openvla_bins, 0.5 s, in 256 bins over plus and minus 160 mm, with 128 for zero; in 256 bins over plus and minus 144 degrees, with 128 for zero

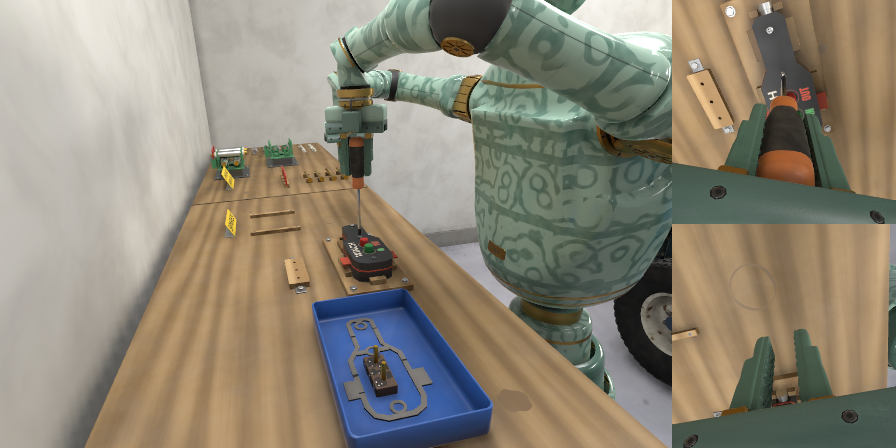R 32 -146 1019, 5 93 35, 98 -12 18, 18. L 43 -109 770, 5 94 35, 95 6 -29, 29. Base. Camera 375, -5 -93 -35

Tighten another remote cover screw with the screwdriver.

128 128 128 128 128 128 42 126 128 128 125 77 109 0 128 128 128
